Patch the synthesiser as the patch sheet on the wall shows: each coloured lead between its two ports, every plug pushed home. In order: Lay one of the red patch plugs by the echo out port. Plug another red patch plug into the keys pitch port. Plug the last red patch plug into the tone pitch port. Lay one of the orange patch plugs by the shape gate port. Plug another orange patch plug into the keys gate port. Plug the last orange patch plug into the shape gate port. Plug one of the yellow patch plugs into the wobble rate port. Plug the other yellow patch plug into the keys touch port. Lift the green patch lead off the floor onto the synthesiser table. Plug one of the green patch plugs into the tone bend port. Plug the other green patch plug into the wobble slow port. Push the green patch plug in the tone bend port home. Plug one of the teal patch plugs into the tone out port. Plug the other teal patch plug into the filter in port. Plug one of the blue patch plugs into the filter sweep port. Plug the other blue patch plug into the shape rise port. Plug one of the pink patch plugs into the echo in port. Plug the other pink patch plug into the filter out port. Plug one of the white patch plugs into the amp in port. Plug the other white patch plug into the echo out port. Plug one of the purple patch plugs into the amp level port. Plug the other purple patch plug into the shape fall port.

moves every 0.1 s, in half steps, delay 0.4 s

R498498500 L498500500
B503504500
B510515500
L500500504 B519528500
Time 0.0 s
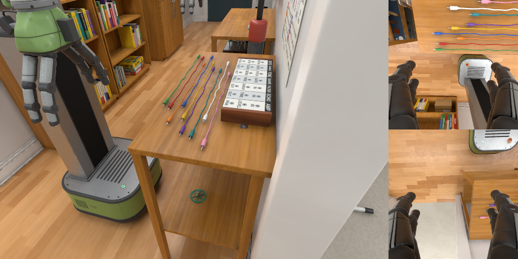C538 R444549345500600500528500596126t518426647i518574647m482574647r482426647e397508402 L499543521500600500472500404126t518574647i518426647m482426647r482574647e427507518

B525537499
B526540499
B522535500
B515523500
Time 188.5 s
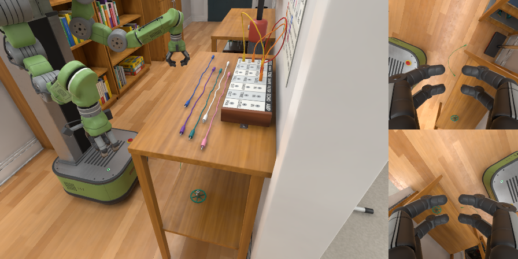C538 R425623386500600500431500572016t519484630i518516631m482515631r482484631e371586434 L475623560499599510599500510025t518520631i518479631m482479631r482521630e402581548

R498540500e500542500 L498540500e500542500
R498538502e502540500 L498538500e502540500
R500536502e502540500 L498536500e502540500
R500540500e502542500 L498540500e500542500
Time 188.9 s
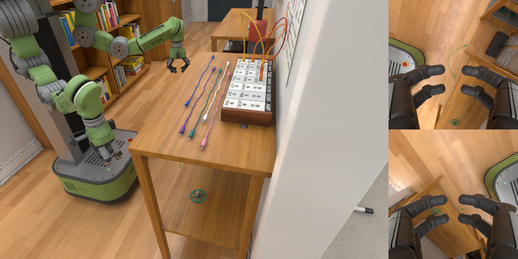C538 R425633386500600500431500572016t519484630i518516631m482515631r482484631e371596434 L475633560499599510599500510025t518520631i518479631m482479631r482521630e402590548

R498542500e500542500 L500542500e500542500
R498540500e500540500 L500540500e502540500
R498538500e500540500 L500538500e502538500
R500538500e502540500 L498538500e500538500
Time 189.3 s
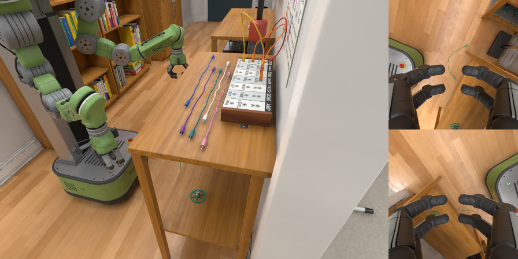C538 R425641386500600500431500572016t519484630i518516631m482515631r482484631e371605434 L475641560499599510599500510025t518520631i518479631m482479631r482521630e402599548

R500532500e502536500 L498532500e500536500
R498526500e502530498 L498526502e502532502
R498518500e502522498 L500518502e504526502
R498510500e502512498 L498510500e502514502
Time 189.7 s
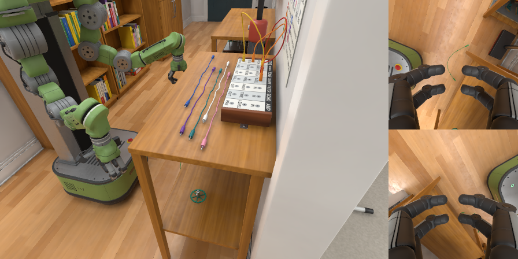C538 R425650386500600500431500572016t519484630i518516631m482515631r482484631e371614434 L475650560499599510599500510025t518520631i518479631m482479631r482521630e402608548

Re500504500
hold
hold
Re502502498 Le502502502
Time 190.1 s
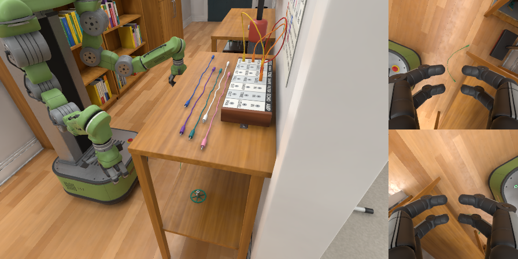C538 R425655386500600500431500572016t519484630i518516631m482515631r482484631e372620434 L475655560499599510599500510025t518520631i518479631m482479631r482521630e403615548

hold
Re502502500 L500502500e502502502
R500504500e500504500 L500506500e502504500
R500514500e500512500 L498514500e500512500
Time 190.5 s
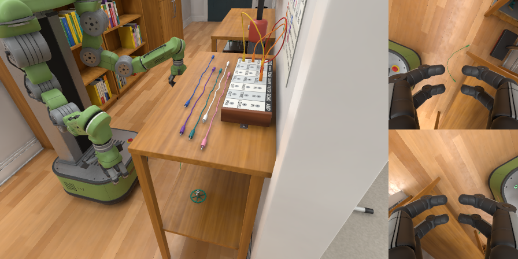C538 R425656386500600500431500572016t519484630i518516631m482515631r482484631e371621434 L475656560499599510599500510025t518520631i518479631m482479631r482521630e402615548

R498522502e500522500 L498520500e500522500
R498528500e500530500 L498528500e500528500
R500534500e500534500 L500536500e500532500
R500538500e500536500 L500538502e500536500
